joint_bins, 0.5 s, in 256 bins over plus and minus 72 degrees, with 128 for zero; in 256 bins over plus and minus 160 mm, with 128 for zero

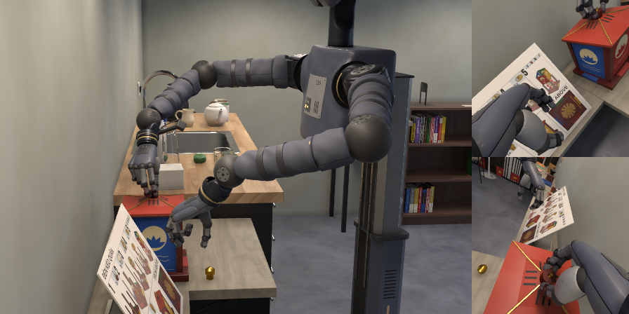R joints 87 33 -109 81 126 -36 -38, 570 -59 239, -13 14 -98, 41 91 8, 19, tips 14 29 124, 24 62 125, 6 64 125, -10 43 56, -22 42 51. L joints 68 65 -90 104 75 -34 14, 521 250 203, -7 -12 -99, -87 50 0, 44, tips 15 -17 124, 23 -76 126, 6 -77 126, -10 -40 66, -22 -39 59. Torso joints 873. Base. Camera 771 1583 735, -25 -94 -23, -97 26 1

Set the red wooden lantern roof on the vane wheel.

127 128 128 127 128 128 127 75 128 115 131 129 136 129 128 137 130 128 128 128 128 128 128 128 128 128 128 128 128 128 116 128 128 128 128 128 128 128 128 128 128 128 128 128 128 128 128 128 128 128
